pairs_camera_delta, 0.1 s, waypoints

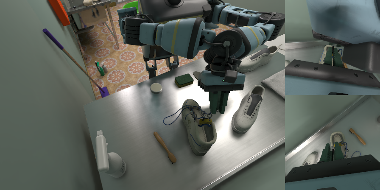R 250 49 468, 6 94 35, -100 4 7, 16. L 256 39 498, -14 97 -22, -99 -14 0, 5. Base. Camera 1560, -8 -59 -80

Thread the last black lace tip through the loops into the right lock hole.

R: position x=-12 y=-4 z=-11 rotation rx=+0.1 ry=-0.1 rz=+0.1 | L: position x=-1 y=+0 z=+0 rotation rx=-0.4 ry=+0.0 rz=+0.1 grip=-5 | base forward=+0 left=+0 turn_left=+0.0
